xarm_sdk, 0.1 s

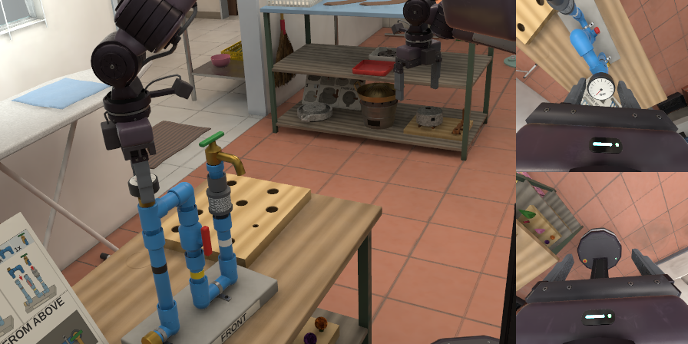R 371 -57 1014, 0 0 -100, 0 -100 0, 110. L 102 786 1137, 0 0 -100, -98 22 0, 59. Base. Camera -760 1041 1588, 79 -42 -45, -51 -86 -8
right.set_servo_cartesian([371.1, -57.0, 1014.4, 179.9, 0.1, 0.0])
right.set_gripper_position(850)
left.set_servo_cartesian([102.1, 785.6, 1137.4, -179.8, -0.1, -102.5])
left.set_gripper_position(459)
base.move(0.0, 0.0, 0.0)

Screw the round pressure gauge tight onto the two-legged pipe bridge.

right.set_servo_cartesian([371.0, -57.4, 1014.5, 179.9, 0.1, 0.0])
left.set_servo_cartesian([101.9, 785.3, 1138.3, -179.9, -0.2, -88.0])
base.move(0.0, -0.1, 0.0)
